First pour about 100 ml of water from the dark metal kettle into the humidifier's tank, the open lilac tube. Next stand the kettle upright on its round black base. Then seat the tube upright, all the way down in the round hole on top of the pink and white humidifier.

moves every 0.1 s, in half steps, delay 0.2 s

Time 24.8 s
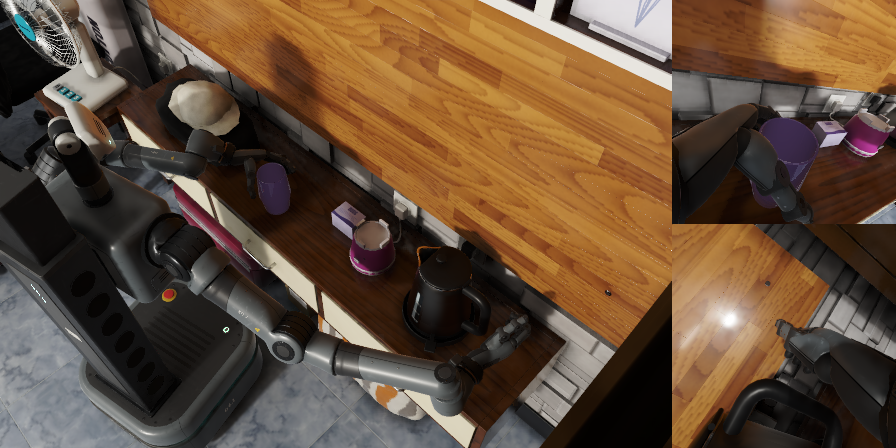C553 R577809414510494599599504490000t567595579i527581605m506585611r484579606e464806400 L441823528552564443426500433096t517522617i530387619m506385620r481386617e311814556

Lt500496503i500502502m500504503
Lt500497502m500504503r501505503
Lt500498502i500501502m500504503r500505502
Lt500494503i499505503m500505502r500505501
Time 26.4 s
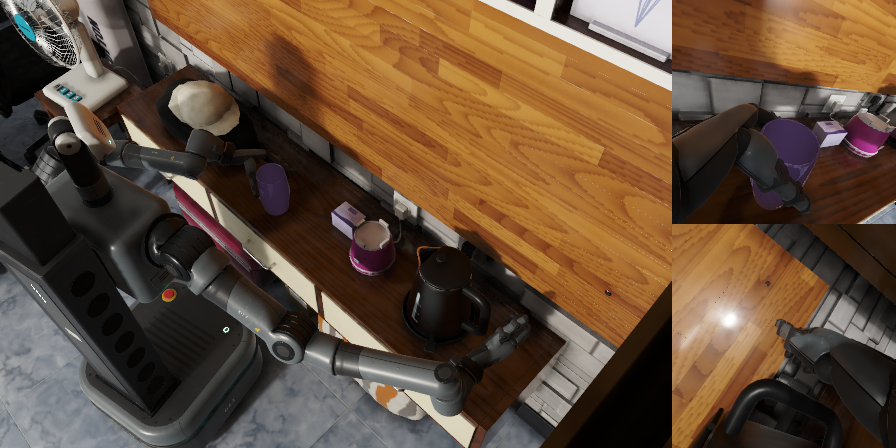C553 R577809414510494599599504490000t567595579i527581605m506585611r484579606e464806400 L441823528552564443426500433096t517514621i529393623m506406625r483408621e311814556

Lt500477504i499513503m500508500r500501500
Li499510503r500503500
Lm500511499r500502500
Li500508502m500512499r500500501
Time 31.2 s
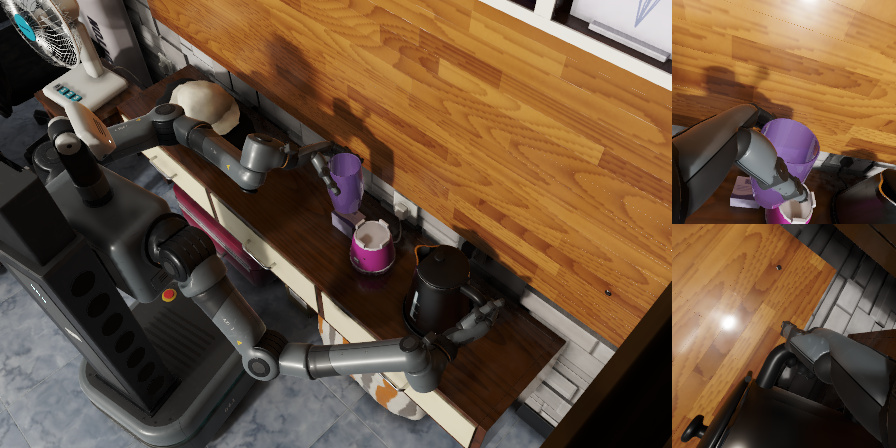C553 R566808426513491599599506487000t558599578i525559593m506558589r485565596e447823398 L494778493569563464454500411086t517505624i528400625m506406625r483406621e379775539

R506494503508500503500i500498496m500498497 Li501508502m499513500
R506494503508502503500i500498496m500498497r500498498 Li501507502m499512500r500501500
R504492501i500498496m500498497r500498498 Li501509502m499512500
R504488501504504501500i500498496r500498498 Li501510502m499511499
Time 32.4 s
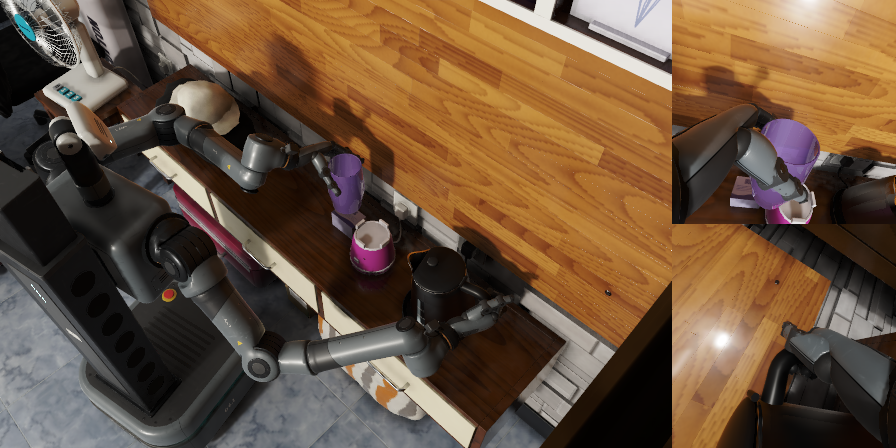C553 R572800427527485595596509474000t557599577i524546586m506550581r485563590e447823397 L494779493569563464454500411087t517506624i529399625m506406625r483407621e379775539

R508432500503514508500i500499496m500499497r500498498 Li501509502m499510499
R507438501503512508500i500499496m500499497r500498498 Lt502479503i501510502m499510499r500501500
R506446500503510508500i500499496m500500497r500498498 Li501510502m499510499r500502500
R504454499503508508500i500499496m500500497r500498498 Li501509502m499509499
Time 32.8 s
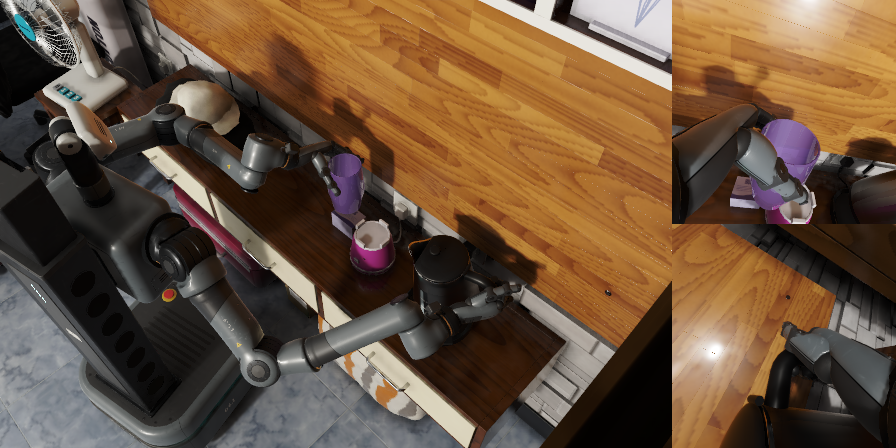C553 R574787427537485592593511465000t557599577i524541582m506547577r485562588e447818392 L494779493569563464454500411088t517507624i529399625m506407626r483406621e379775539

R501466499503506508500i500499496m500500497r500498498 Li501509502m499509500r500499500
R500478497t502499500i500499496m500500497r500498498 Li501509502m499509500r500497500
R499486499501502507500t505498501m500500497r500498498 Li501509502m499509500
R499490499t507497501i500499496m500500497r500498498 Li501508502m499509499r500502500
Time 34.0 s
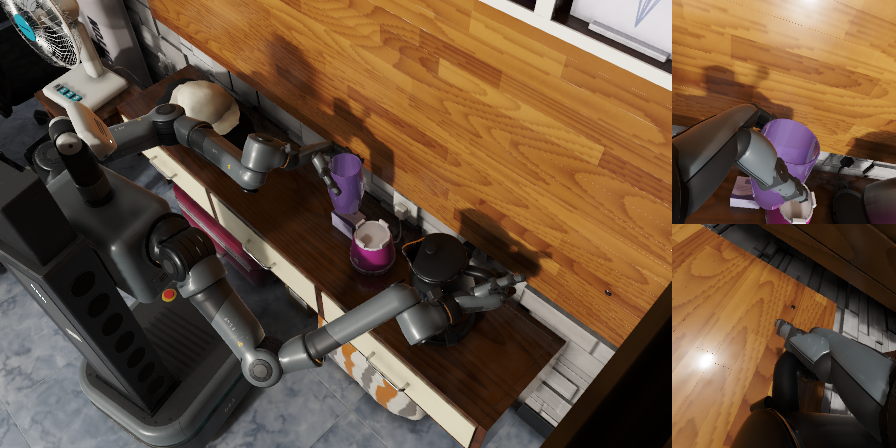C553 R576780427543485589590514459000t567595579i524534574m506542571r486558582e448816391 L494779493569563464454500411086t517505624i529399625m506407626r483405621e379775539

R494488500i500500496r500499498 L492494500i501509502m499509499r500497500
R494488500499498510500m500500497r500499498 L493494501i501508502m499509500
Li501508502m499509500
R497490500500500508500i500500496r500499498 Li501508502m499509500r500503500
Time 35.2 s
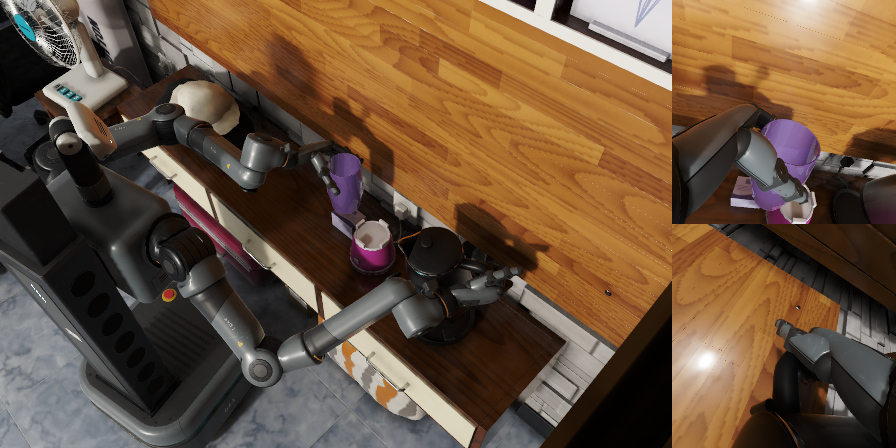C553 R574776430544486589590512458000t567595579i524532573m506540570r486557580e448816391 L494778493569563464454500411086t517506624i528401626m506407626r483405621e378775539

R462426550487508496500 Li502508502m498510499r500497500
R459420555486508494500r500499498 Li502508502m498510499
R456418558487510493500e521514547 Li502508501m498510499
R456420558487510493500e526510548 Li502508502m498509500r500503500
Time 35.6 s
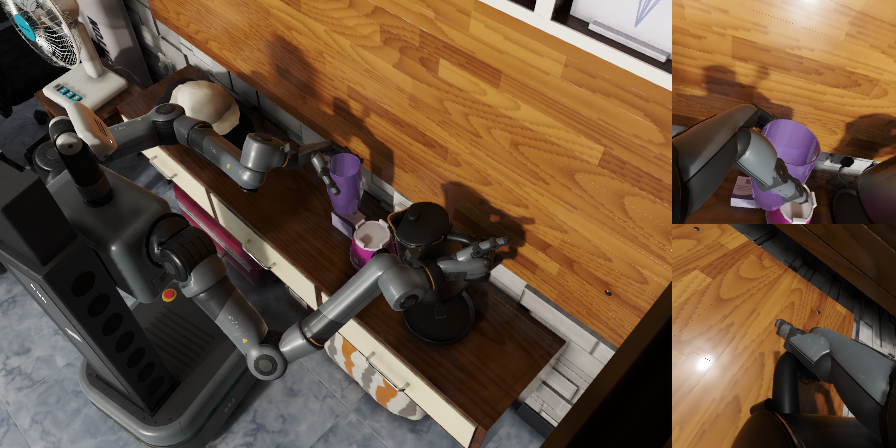C553 R568764439548490587588501452000t567595579i524532573m506540570r486557580e449820396 L494778493569563464454500411086t517506624i528401626m506407626r483406621e379775539

R459420558484510493500m500501497r500499498e530498535 Li502508502m498509500
R458418557484510493500e531490525 Li502508502m498509500r500502500
R455418557484508493500e531484522 Li502508501m498510499r500497500
R454424558484506490500r500499498e530482518 Li502508502m498510499
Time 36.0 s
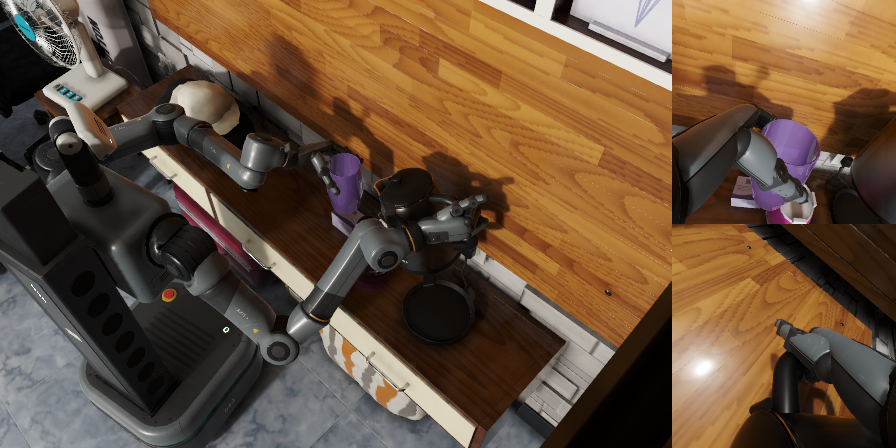C553 R560748452554494584583487445000t567595579i524532573m506540570r486556580e455822407 L494778493569563464454500411086t517506624i528401626m506407626r483408621e378775539

R452430557482506487500e526482511 Li502506501m498510499r500498500
R451440553480506486500e521484504 Li502506501m498512499r500503500
R449450546480504483500r500499498e513488499 Lt501481503i502509502m498511500
R449464540482502482500m500501497e506494491 Li502509502m498509500r500502500
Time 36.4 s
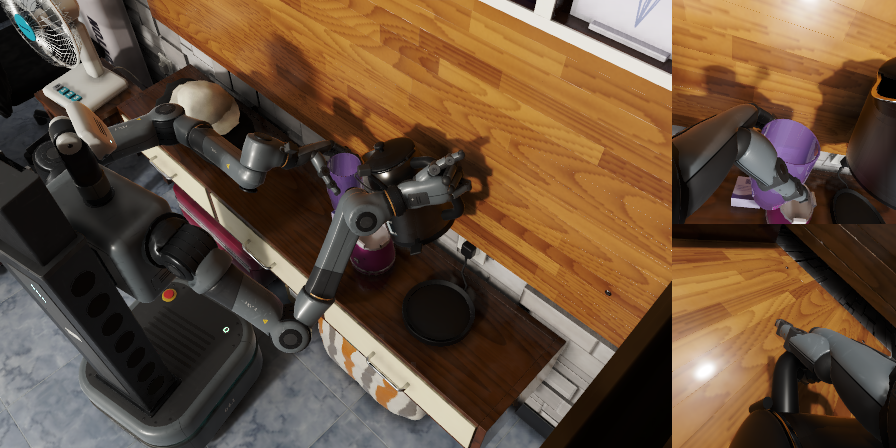C553 R549732466559496581576468443000t567595579i524532573m506540569r486556579e462818413 L494778493569563464454500411087t517506624i528400625m506407626r483406621e378775539

R453472533483500483500e501498487 Li502508502m498509500r500497500
R461478528483498486500i500500495r500499498e500498486 Li502508502m498509500
R466480523486498489500m500501497e500496486 Li502507501m498509499r500498500
R472484517489498492500e501496484 Lt502480503i502508501m498510499r500504500
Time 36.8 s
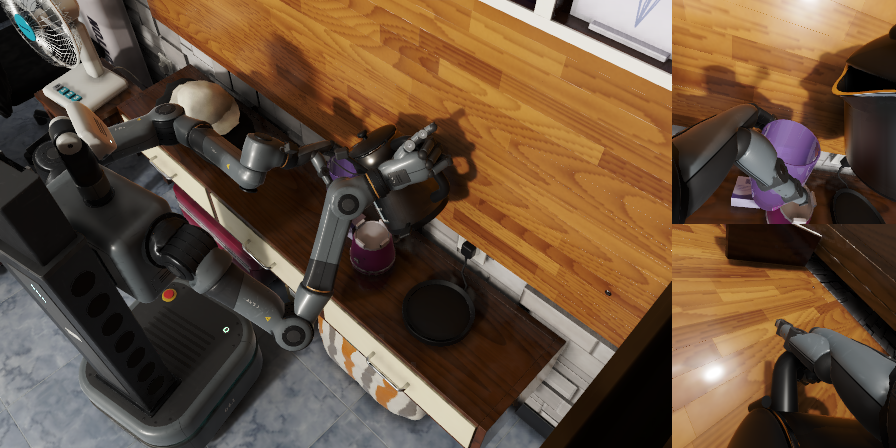C553 R540727473559497581569450448000t568595579i524532573m506540569r486555579e462818413 L494778493569563464454500411087t516507624i528401626m506407626r483405621e379775539

R480488511491500494500m500501496r500499498e501496484 Li502508502m498510499r500504500
R487490507492500497500e501496487 Li502508502m498509500r500501500
Rm500501496r500499498e500496489 Li502508502m498509500r500497500
Re500496489 L496496499i502507502m498510500
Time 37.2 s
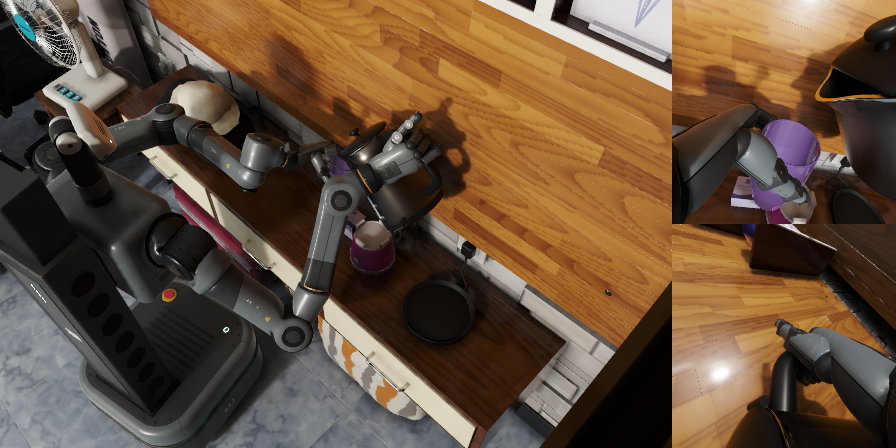C553 R536726476559496581565443450000t568595579i524532572m506539568r486554579e462818412 L494778493569563464454500411086t516507624i528401626m506407626r483408621e378775539

R496492499497500503500m500501496r500499498e504494487 Li502508502m498510499
Re501494487 Li502508502m498510499r500502500
R497492500496500501500m500501496r500499498e503496486 Li502508502m498510499r500504500
Re503494489 Li502508502m498510500r500502500
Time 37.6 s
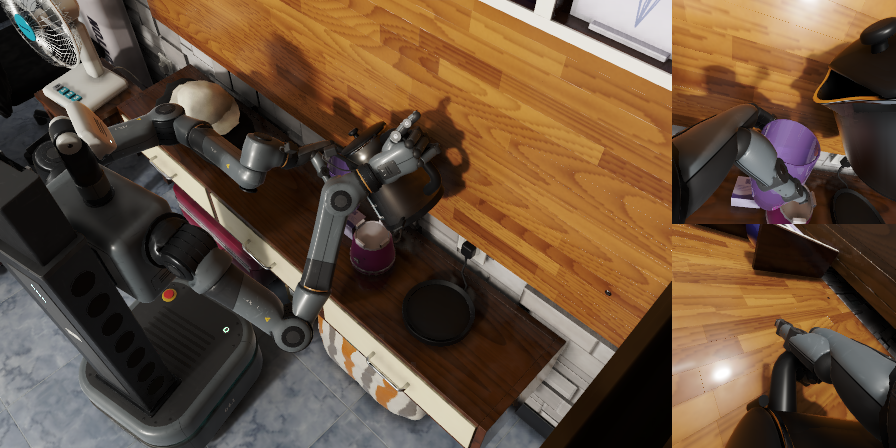C553 R536726476558496581565441451000t568594579i524532572m506539567r486554578e462818412 L494778493569563464454500411086t517506624i528400626m506407626r483406621e379775539

Re500494489 Li502508502m498510500r500497500
R494492500496500501500m500501496r500499498e503494489 Lt502480503i502508502m498510500
R492492503494502500500e503494486 Li502507501m498510499r500498500
R490492504492502497500e501494484 Li502507502m498510499r500503500
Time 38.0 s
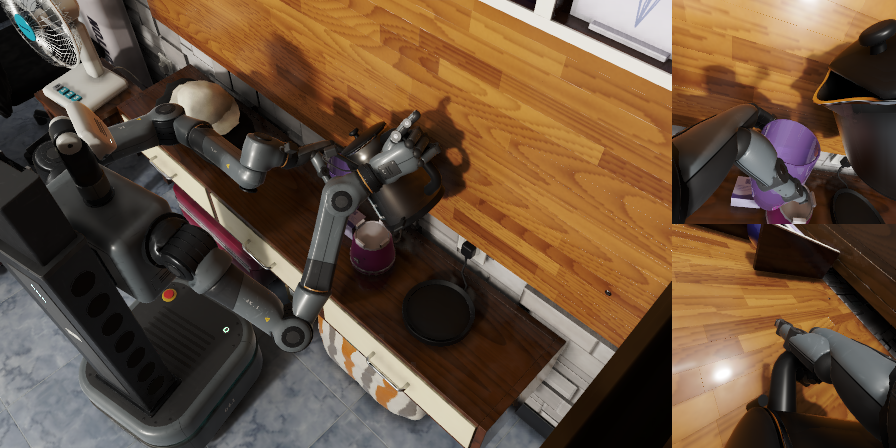C553 R536726476558496581564441451000t568594579i524532572m506538567r486553578e462818412 L494778493569563464454500411086t517506624i528401626m506407626r483406621e379775539

R487492507489500494500r500499498e500496483 Li502508502m498510499
R486492509487500493500m500501496e500494480 Li502508502m498510500
R486492509487500493500r500499498e500492480 Li502508502m498510500r500497500
R486490509487500490500e500492480 Li502508502m498510500
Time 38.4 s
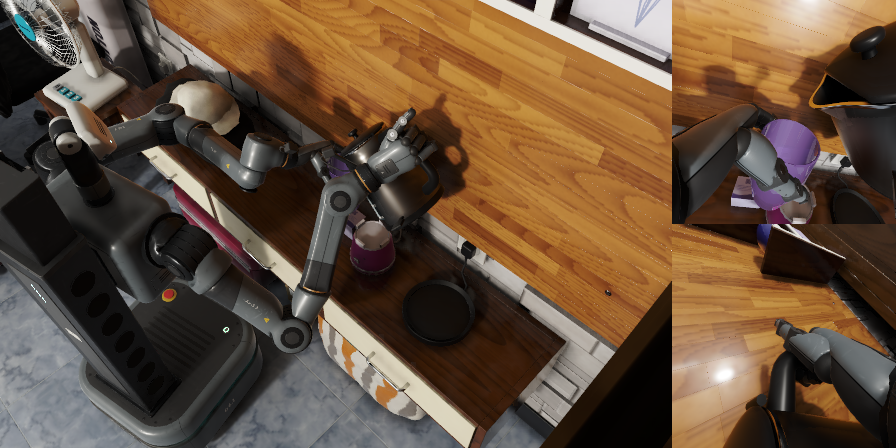C553 R535726477559497581561435454000t568594579i524532572m506538567r486552577e461818412 L494778493569563464454500411086t517506624i528400626m506407626r483408621e379775539

R484490507487500490500m500501496r500499498e500494480 Li502508502m498510499r500498500
R486492509487500490500i500500495r500499498e500492477 Li502508502m498510499r500503500
R484492510487500490500r500499498e498494476 Li502508502m498510499
R484492510486500489500m500501496e500490477 Li502508502m498510500
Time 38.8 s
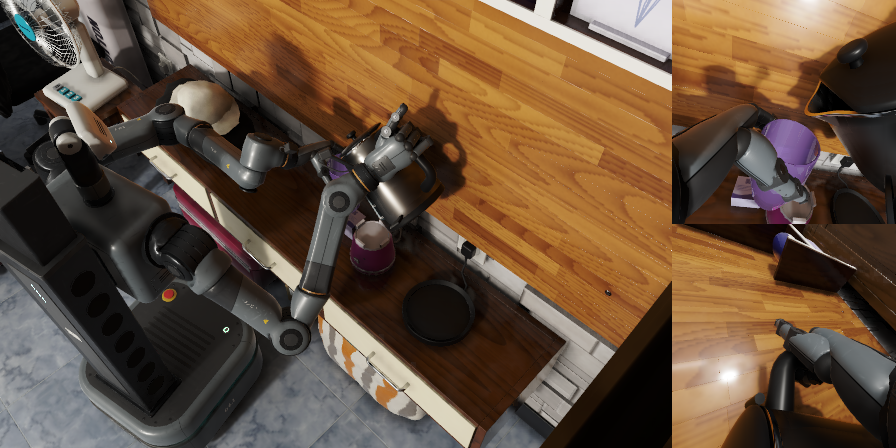C553 R532726479559497581555428458000t568594579i524531572m506537566r486551576e460818410 L494778493569563464454500411086t517506624i528400626m506407626r483405621e379775539

R484490507484500490500r500499498e500490477 Li502508502m498510500r500497500
R486492506486500492500m500501496r500499498e500488477 Li502508502m498510500
R487492504490500493500r500499498e500490475 Li502508502m498510499r500498500
R490494504490500496500m500501496r500499498e501490476 Li503508502m498510499r500503500
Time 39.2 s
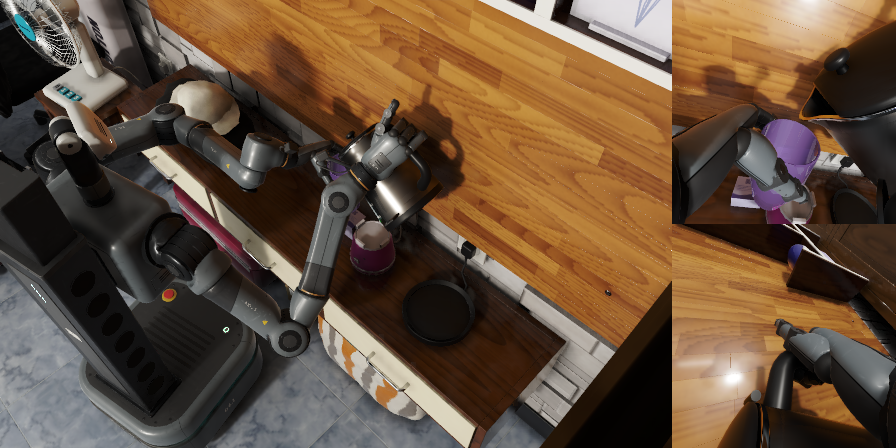C553 R530725481558498581548420464000t568594579i523531571m506536565r486550575e460819409 L494778493569563464454500411086t517506624i528400626m506407626r483406621e379775539

R494492503492500497500r500499498e503490480 Li503508502m498510499
Re503488480 Li503508502m498510500
Rm500501496r500499498e501488482 Li503508502m498510500r500497500
Re504488482 Li503508502m498510500
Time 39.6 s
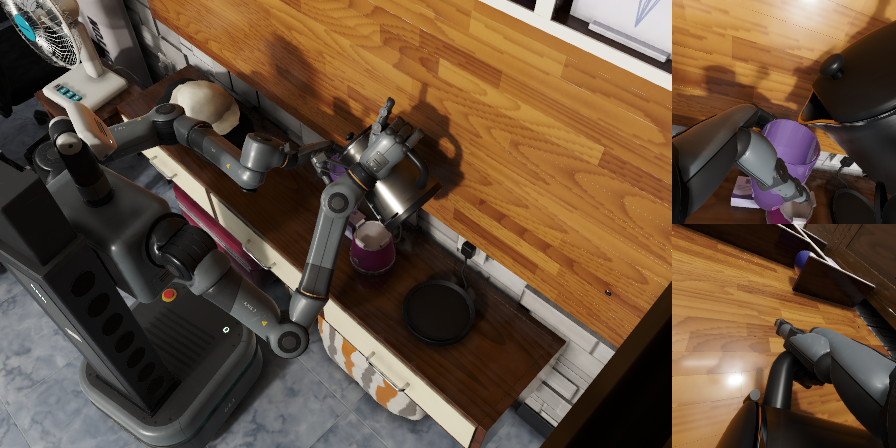C553 R529725482558498581544417466000t568594579i523531571m506536564r486549573e459819409 L494778493569563464454500411086t517506624i528400626m506407626r483408621e379775539

Rr500499498e501488482 Li503508502m498510499r500499500
Ri500501495m500502496e501488482 Li503508502m498510499r500503500
Rr500499498e500486480 Li503508502m498510499
Re500486480 Li503508502m498510500r500501500
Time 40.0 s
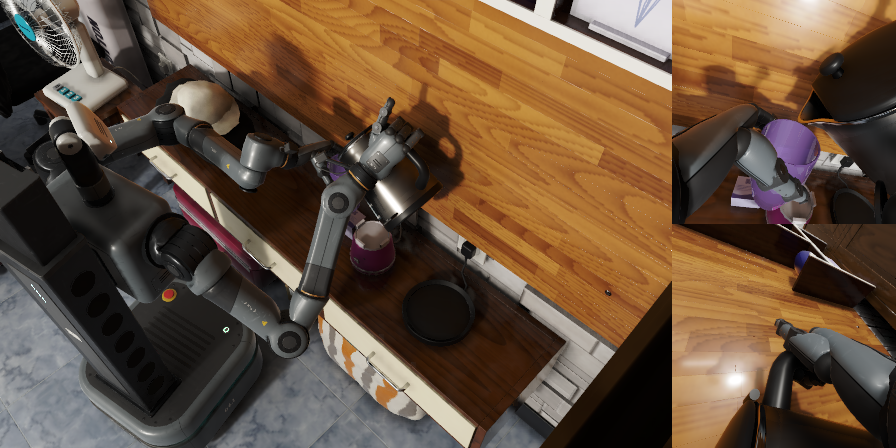C553 R529725482558498581544417466000t568594579i523531571m506535563r486548573e459819409 L494778493569563464454500411086t517506624i528400626m506407626r483406621e379775539

Rr500499498e500486480 Li503508502m498510500r500497500
Re503486480 Li503508502m498510500
Rr500499498e500486480 Li503508502m498510499r500500499
Re500488480 Li503508502m498510499r500503500
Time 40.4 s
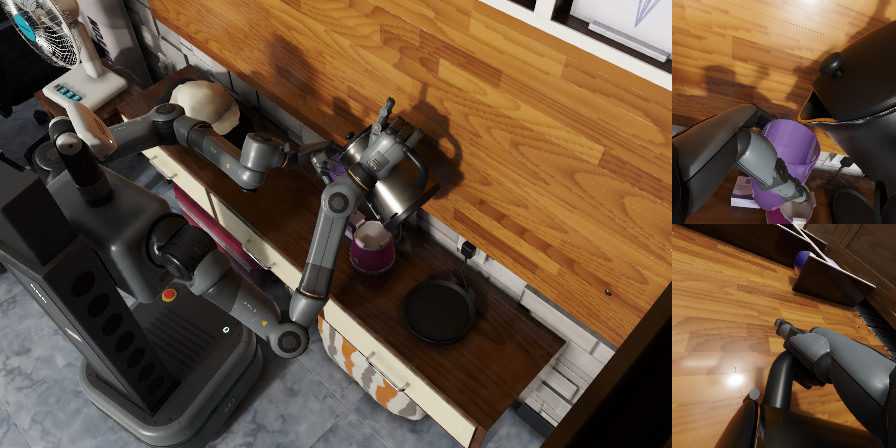C553 R529725482558498581544417466000t568595579i523531571m506535563r486547572e459819409 L494778493569563464454500411086t517506624i528400626m506407626r483406621e379775539

Rr500499497e501488482 Li503508502m498510499
Re501488482 Li503508502m498510500r500498500
Re501488482 Li503508502m498510500
R496494499493500501500e501488479 Li503508502m498510500
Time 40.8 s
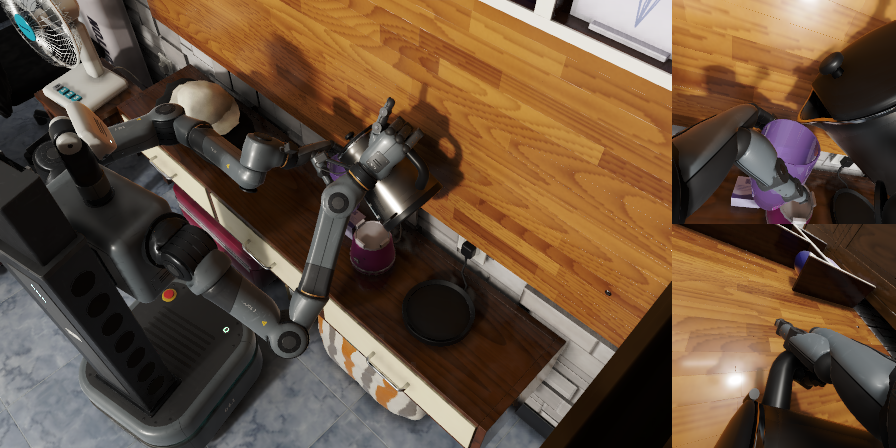C553 R529725482558498581544417466000t568595579i523531571m506535563r486547572e459819409 L494778493569563464454500411086t517506624i528400626m506407626r483408621e379775539

R497496494492500497500e497490475 Li503508502m498510499r500501500
R500498489491502494500e494492472 Li503508502m498510499r500502500
R503498486491502494500e496492470 Li503508502m498510499
R503498489490500496500e497490472 Li503508502m498510500r500499500
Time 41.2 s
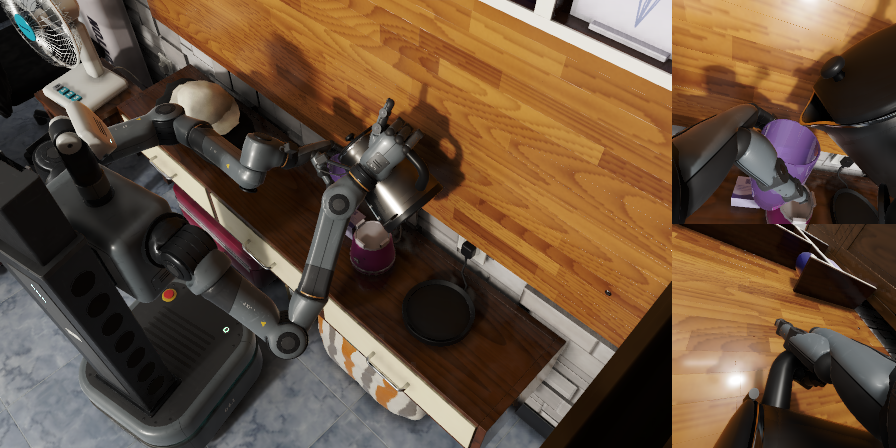C553 R529726481559498581543416467000t568595579i523531571m506535563r486547572e459819408 L494778493569563464454500411086t517506624i528400626m506407626r483406621e379775539

R500496492e498488473 Li503508502m498510500r500498500
R497494497e500490477 Li503508502m498510500
Re501488479 Li503508502m498510499r500501500
Re501488482 Li503508502m498510499r500502500
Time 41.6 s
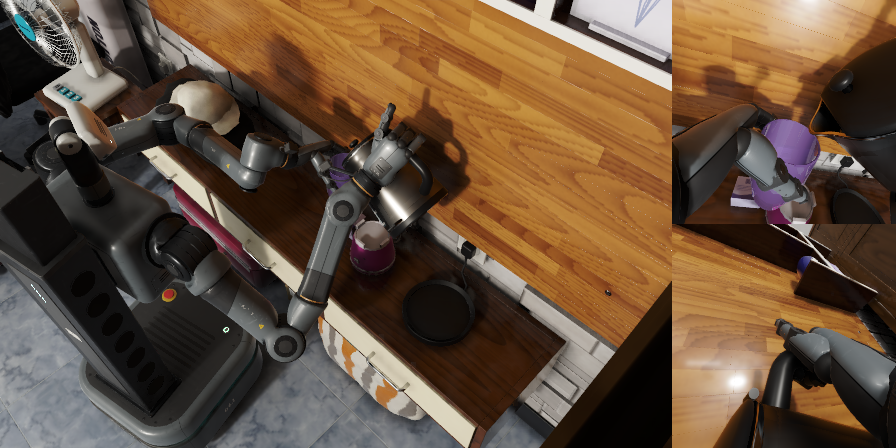C553 R530727479559498581540414469000t568595579i523531571m506535563r486547572e458819407 L494778493569563464454500411086t517506624i528400626m506407626r483405621e379775539

Re500488480 Li503508502m498510499
Re503488480 Li503508502m498510500r500499500
Re504486476 Li503508502m498510500r500498500
Re503486477 Li503508502m498510500
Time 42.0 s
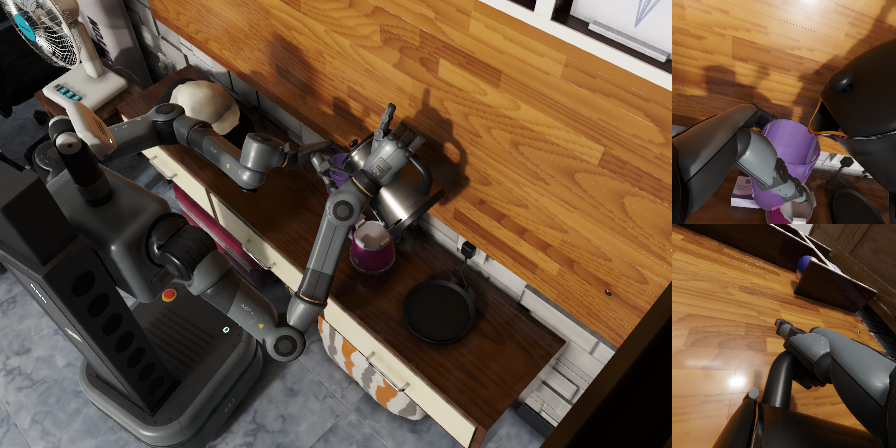C553 R530727479559498581540414469000t568595579i524531571m506535563r486547572e457820407 L494778493569563464454500411086t517506624i528400626m506407626r483407621e379775539

Re503486477 Li503508502m498510499r500501500
Re501488479 Li503508502m498510499r500502500
R494492500493500499500e503486477 Li503508502m498510499
R490490501492500497500e501486473 Li503508502m498510500r500499500
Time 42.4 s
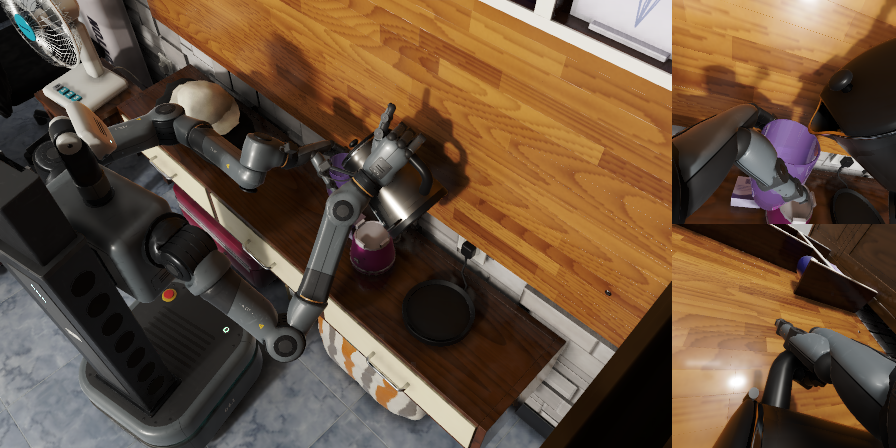C553 R530727479559498581540414469000t568595579i524531571m506535563r486547572e458819407 L494778493569563464454500411086t517506624i528400626m506407626r483406621e379775539

R486490503489502494500m500502496e501484473 Li503508502m498510500r500498500
R483490503489502494500e500484469 Li503508502m498510500
R487492501490500496500e500484472 Li503508502m498510499r500501500
R492492500e501484476 Li503508502m498510499r500503500
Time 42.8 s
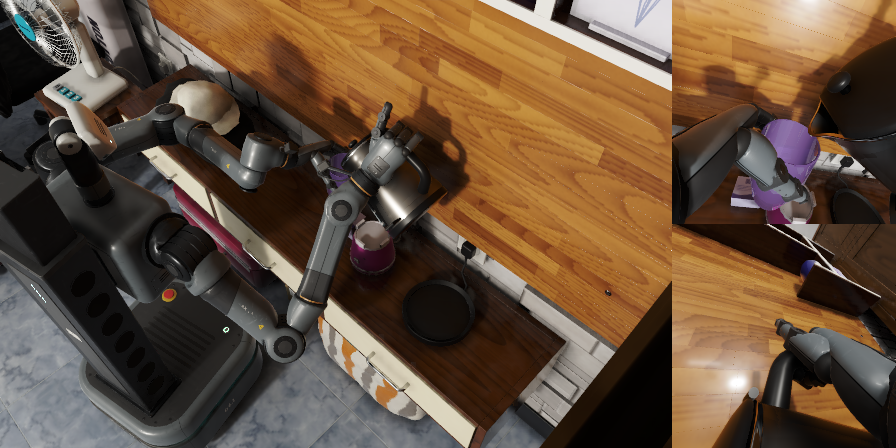C553 R528726479559498580537412471000t568595579i524531571m506535563r486547572e457819406 L494778493569563464454500411086t517506624i528400626m506407626r483405621e379775539

Re500486477 Li503508502m498510499r500502500
Re500486477 Li503508502m498510500r500498500
Re500486477 Li503508502m498510500
Re500486477 Li503508502m498510500
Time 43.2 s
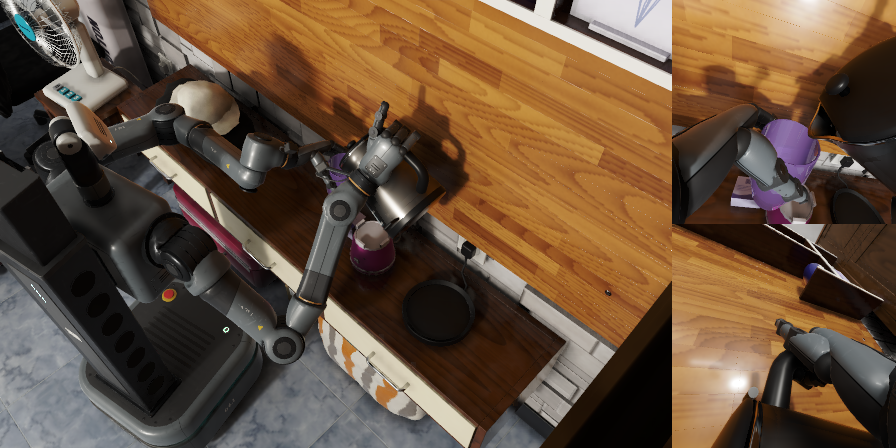C553 R528726479559498581536411472000t568595579i524531571m506535563r486547572e457819405 L494778493569563464454500411086t517506624i528400626m506407626r483407621e379775539

R497492500493500499500e501488476 Li503508502m498510499r500502500
Re503486477 Li503508502m498510499r500504500
Re500486477 Li503508502m498510499r500502500
R493492501e501484476 Li503508502m498510500r500498500
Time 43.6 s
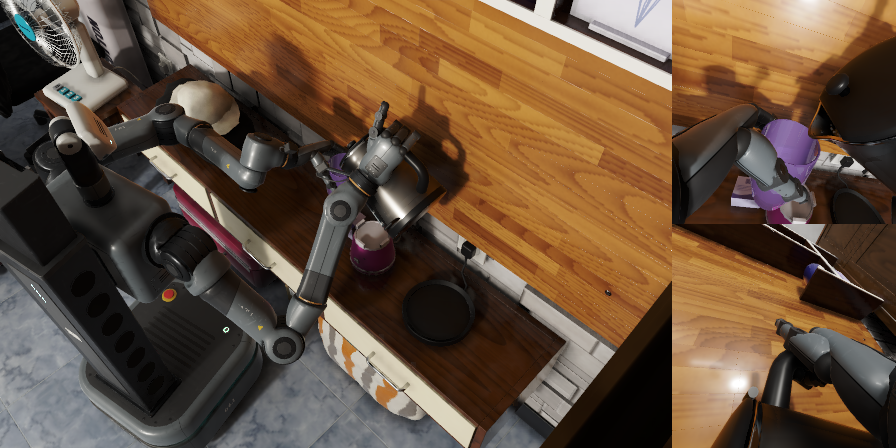C553 R528726479559498581535411472000t568595579i524531571m506535563r486547572e457819405 L494778493569563464454500411086t517506624i528400626m506407626r483406621e379775539

R487488504492500497500e503480472 Li503508502m498510500
R483484506489500494500e504480470 Li503508502m498510500
R482482504489500494500m500502496e506478472 Li503508502m498510499r500501500
R486484503490500496500e506478475 Li504508502m498510499r500502500
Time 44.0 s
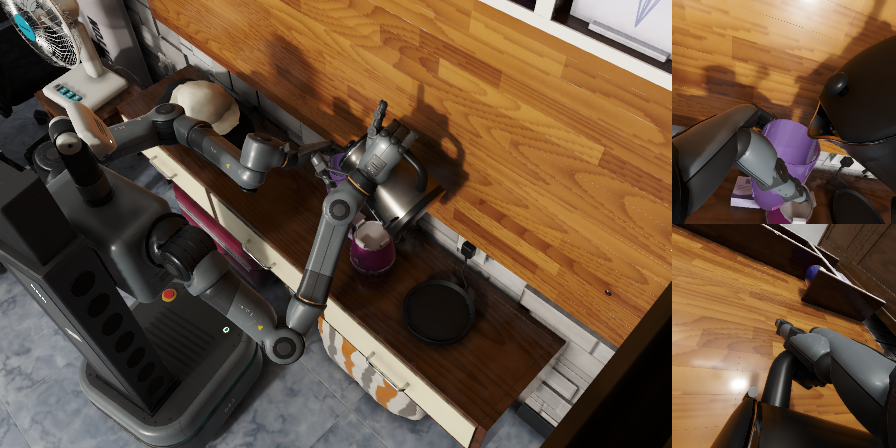C553 R527725480559498581534410473000t568595579i524531571m506535563r486547572e457819405 L494778493569563464454500411086t517506624i528400626m506407626r483406621e379775539

Re503482477 Li504508502m498510499
Re501484476 Li504508502m498510500r500499500
Re501484476 Li504508502m498510500r500498500
Re503484477 Li504508502m498510500
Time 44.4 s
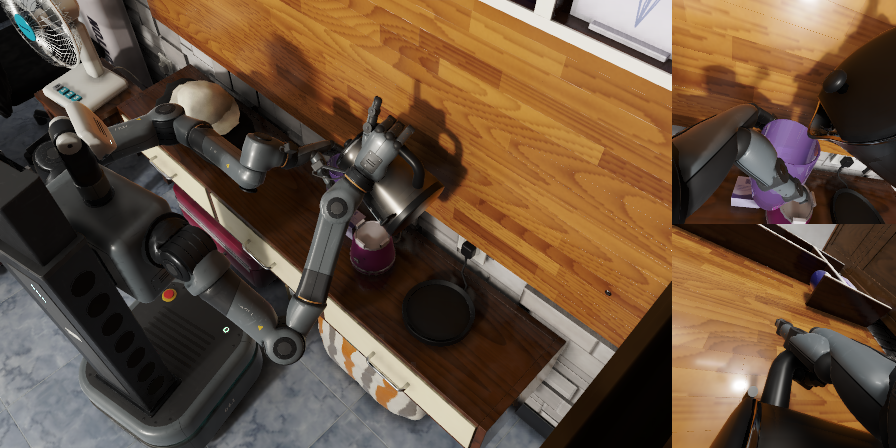C553 R525724481559498581531408475000t568595579i524531571m506535563r486546571e458817404 L494778493569563464454500411086t517506624i528400626m506407626r483407621e379775539

Re503484477 Li504508502m498510499r500501500
Rm500502496e501484476 Li504508502m498510499r500502500
Re501484476 Li504508502m498510499
Re498486479 Li504508502m498510500r500499500
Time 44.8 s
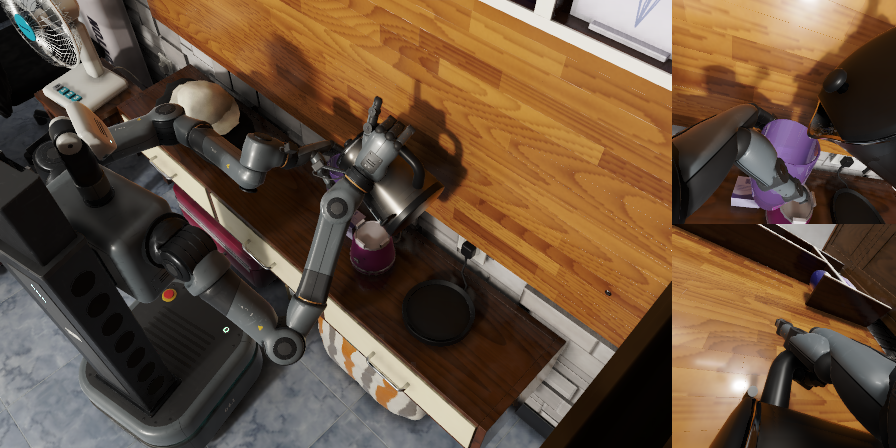C553 R525724481559498581532408475000t568595579i524531571m506535563r486546571e458817404 L494778493569563464454500411086t517506624i528400626m506407626r483406621e379775539

R493492501490502499500e503482475 Li504508502m498510500r500498500
R487488504489502497500e504478473 Li504508502m498510500
R483486506489500494500e503478469 Li504508502m498510499r500501500
R483486506489500494500e503474466 Li504508502m498510499r500502500
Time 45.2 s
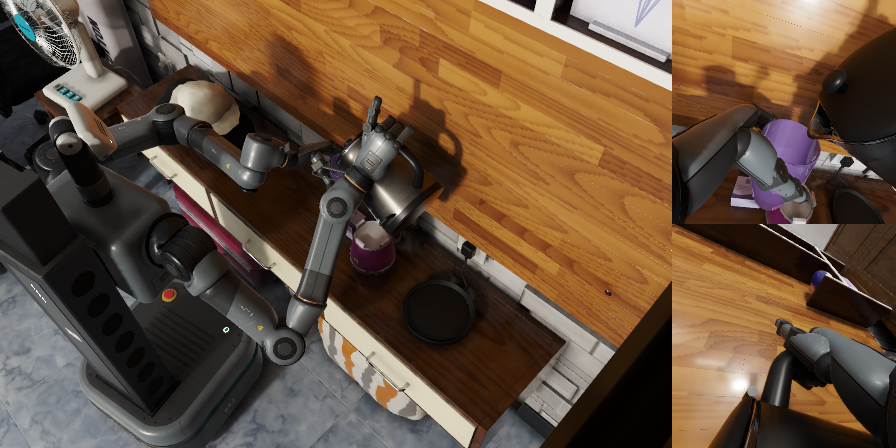C553 R525724481559499580531408476000t568595579i524531571m506535562r486546571e458817404 L494778493569563464454500411086t517506624i528400626m506407626r483406621e379775539

R487488504490500496500e503474469 Li504508502m498510499
Re501478473 Li504508502m498510500r500499500
Re501482476 Lt501480503i504508502m498510500r500498500
Re501484479 Li504508502m498510500
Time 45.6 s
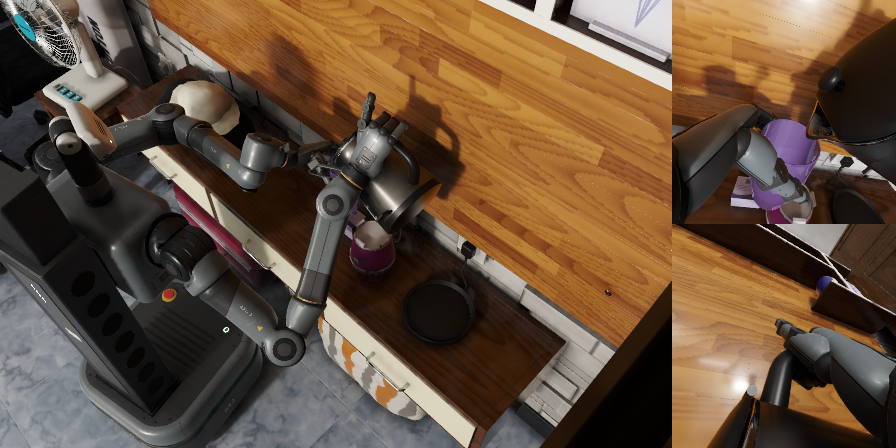C553 R523722482559499580528406479000t568595578i524531571m506535562r486546571e458815402 L494778493569563464454500411086t517506624i528400626m506407626r483407621e379775539

Re501484479 Li504508502m498510499r500501500
Rm500502496e501482476 Li504508502m498510499r500502500
R494492500492500500500e503482477 Li504508502m498510499
Re503482477 Lt502480503i504508502m498510500r500499500
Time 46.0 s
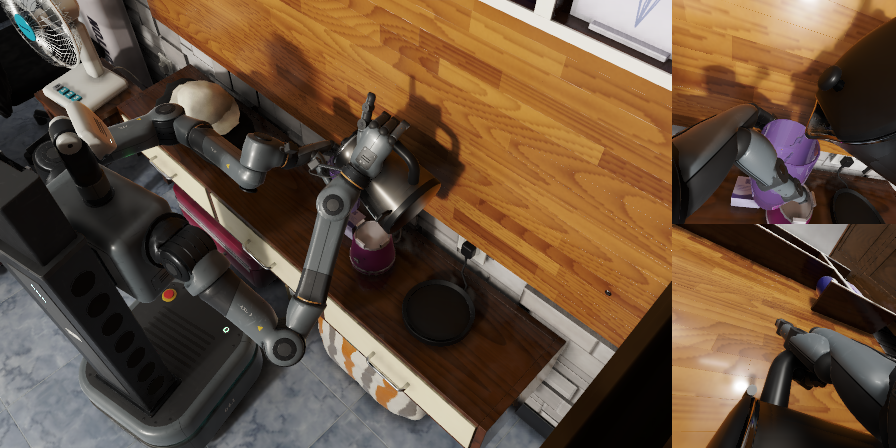C553 R523722482559499581528406479000t568595578i524531571m506535562r486546571e458815402 L494778493569563464454500411086t516506624i528400626m506407626r483406621e379775539

Li504508502m498510500r500498500
Rr500500497 Li504508502m498510500
R496492501493500499500 Li504508502m498510499r500501500
R494492503490500496500 Li504508502m498510499r500502500
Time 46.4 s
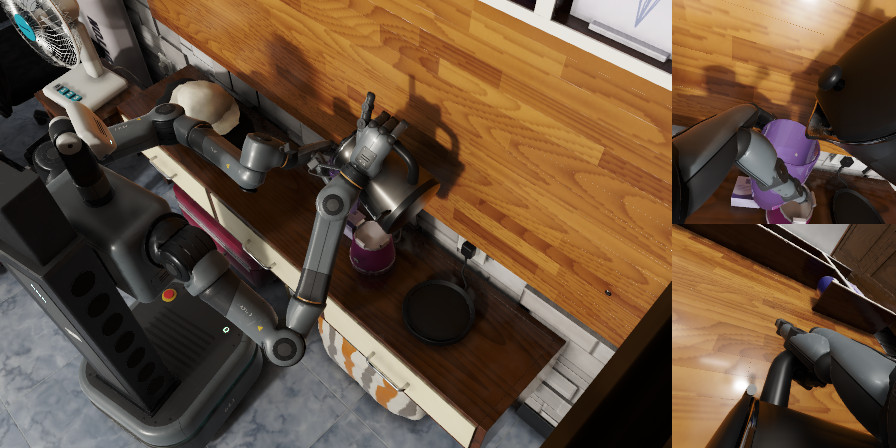C553 R522722482559500581528406479000t568595578i524531571m506534562r486546571e458815402 L494778493569563464454500411086t516506624i528400626m506407626r483406621e379775539

R492490503487500496500m500502496r500500497 Li504508502m498510499
R492490503487500496500 Li504508502m498510500r500499500
R492490503 Li504508502m498510500r500498500
Rm500502495r500500497 Li504508502m498510500
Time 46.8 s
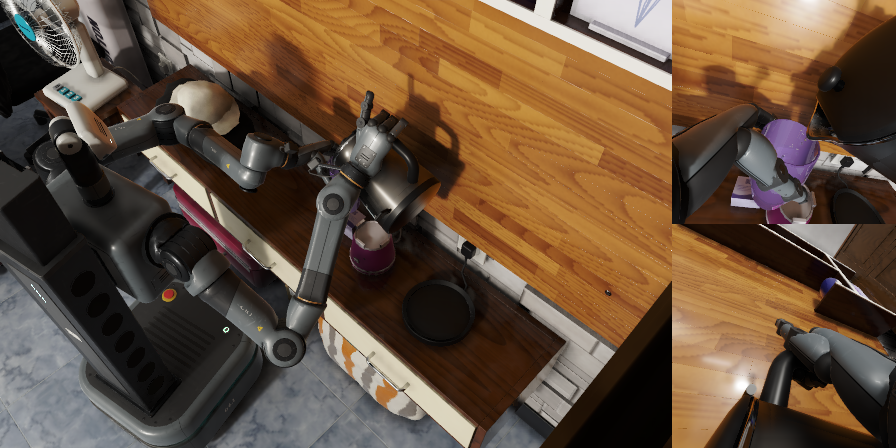C553 R522722482559501581526405482000t568595578i524531570m506534562r487545571e459814401 L494778493569563464454500411086t516506624i528400626m506407626r483407621e379775539

R496494501 Lt503480503i504508502m498510499r500501500
R497494500493500499500 Li504508502m497510499r500503500
Li504508502m497510499r500502500
R496494499r500500497 Lt502480503i504508502m498510500r500498500
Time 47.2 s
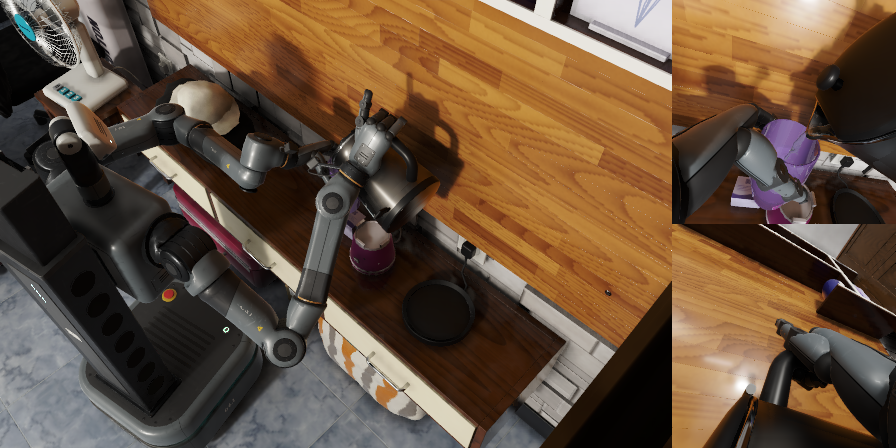C553 R522721483559501581525405483000t568595578i524531570m506534561r487545570e459813401 L494778493569563464454500411086t517506624i528400626m506407626r483406621e379775539

Li504508502m498510500
Li504508502m498510500
Li504508502m498510500r500502500
Rr500500497 Li504508502m498510499r500504500
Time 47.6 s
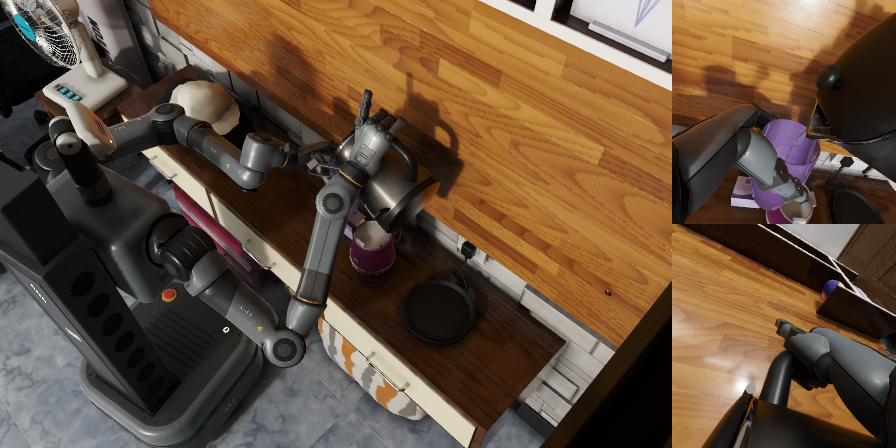C553 R522721483559501581525405483000t568595578i524531570m506534561r487545570e459814401 L494778493569563464454500411086t517506624i528400626m506407626r483405621e379775539

Lt501480503i504508502m498510499r500502500
Li504508502m498510499r500498500
Li504508502m498510500r500497500
Li504508502m498510500
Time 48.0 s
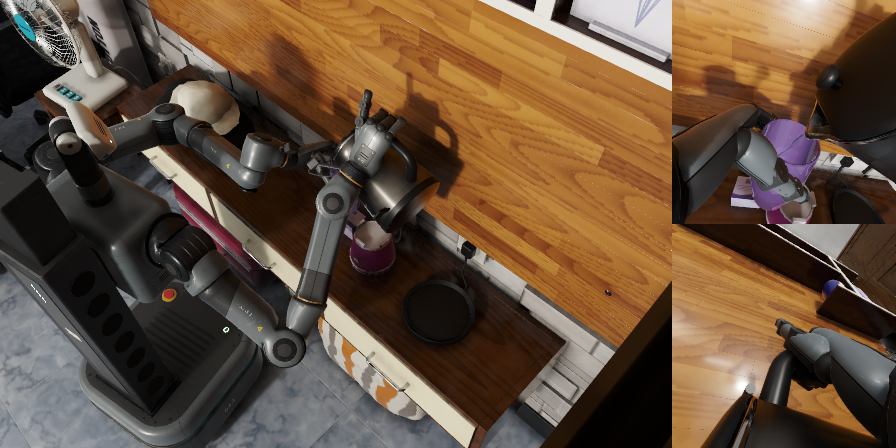C553 R522721483559501581525405483000t567595578i524531570m506534561r487545570e459814401 L494778493569563464454500411086t517506624i528400626m506407626r483408621e379775539

Li504508502m498510500r500501500
Li504508502m497510499r500503500
Li504508502m497510499
Li504508502m497510499r500499500
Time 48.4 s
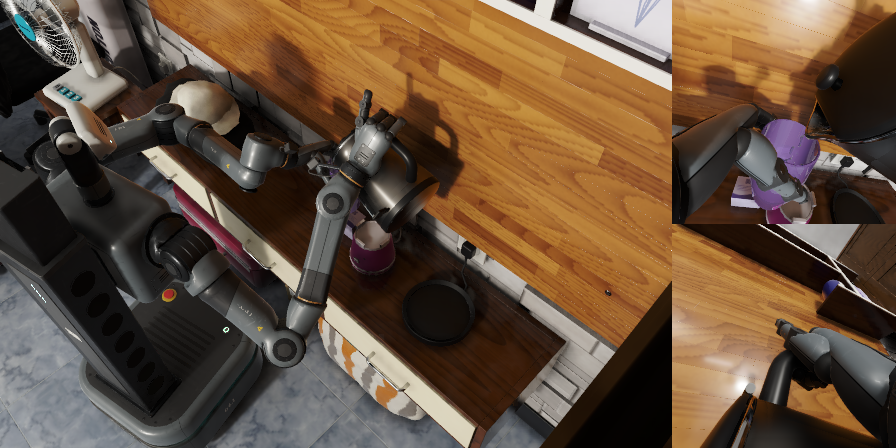C553 R522721483559501581525405483000t567595578i524531570m506534561r487544570e459814401 L494778493569563464454500411086t516506624i528400626m506407626r483406621e379775539

Rr500500497 Li504508502m497510500r500497500
R494494500 Li504508502m497510500
Li504508502m497510500r500501500
Li504508502m497510499r500504500
